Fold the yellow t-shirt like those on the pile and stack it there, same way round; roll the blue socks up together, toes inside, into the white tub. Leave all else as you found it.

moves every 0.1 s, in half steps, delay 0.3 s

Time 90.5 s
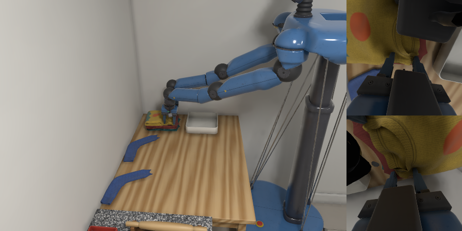C529 R485723660492597522401489512044e566644639 L483724628494597522599508489050e549645572

hold
hold
hold
hold
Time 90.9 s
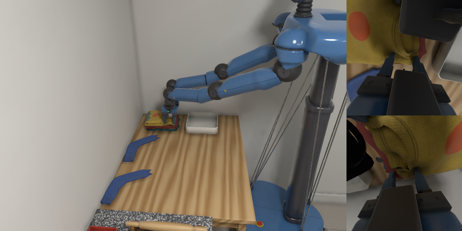C529 R486723660494598521401491511050e566644639 L483724628495598521599507489050e549645572

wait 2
R507500502 L504508499
R509488502 L502506499
R506480500
R504478501 L504504499
R512484497499500496500
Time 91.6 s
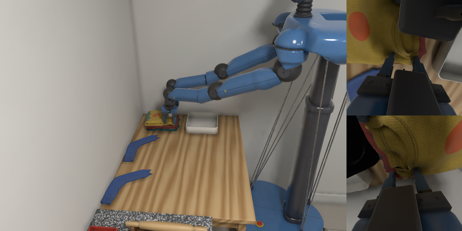C529 R486723660494598521401492512050e566645639 L483724628495598521599507489050e549646572

R524494495498500494500
R525500495498500492500 L502504499
R525502495498500492500
R515506495
